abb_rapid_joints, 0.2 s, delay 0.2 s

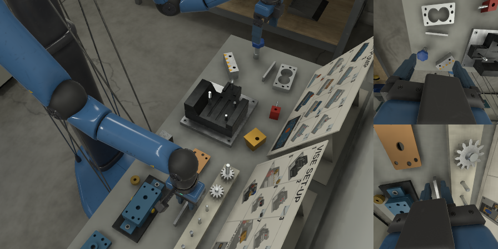R joints -13 23 58 0 -81 -86, 549 -108 28, -1 0 -100, 99 15 -1, 26. L joints 37 13 100 0 -114 -37, 419 473 184, 0 0 -100, 0 -100 0, 94. Torso joints 844. Base. Camera 838 -377 973, -40 41 -82, 77 63 -6
T_ROB_R: MoveAbsJ [-12.8,22.8,58.1,0.2,-81.2,-85.7], vmax, fine, tool0;
T_ROB_R: g_MoveTo 26.1;
T_ROB_L: MoveAbsJ [37.2,13.4,100.4,0.0,-113.8,-37.2], vmax, fine, tool0;
T_ROB_L: g_MoveTo 94.0;
Set_torso [844.2];
Set_base [0.0,0.0,0.0];

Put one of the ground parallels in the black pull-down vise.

T_ROB_R: MoveAbsJ [-12.8,23.1,56.3,0.2,-79.7,-85.7], vmax, fine, tool0;
Set_base [-0.1,-0.2,0.0];
